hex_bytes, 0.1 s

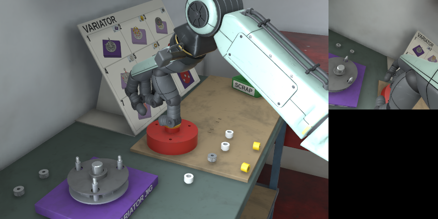R -23 348 678, 0 100 1, -68 -1 73, 25, tips 22 25 129, 23 85 130, 8 52 90, -13 48 80. Camera 1278, 0 43 90, 100 0 0

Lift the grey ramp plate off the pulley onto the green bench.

8D98138037FA803847CC1800800800800800800800800800800800800
